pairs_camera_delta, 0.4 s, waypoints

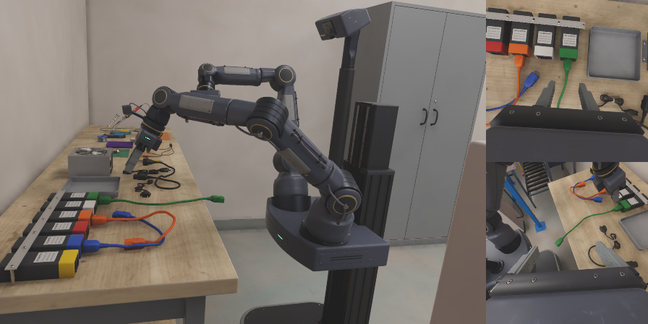R -140 -156 1310, 1 83 -55, -100 0 0, 110. L -335 11 1081, -52 85 8, -26 -24 94, 45. Camera 411, 7 -97 -23

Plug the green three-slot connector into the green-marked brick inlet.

R: position x=-1 y=+0 z=+0 rotation rx=+0.0 ry=+0.0 rz=+0.1 | L: position x=+9 y=-10 z=+0 rotation rx=+0.1 ry=+0.0 rz=-0.1
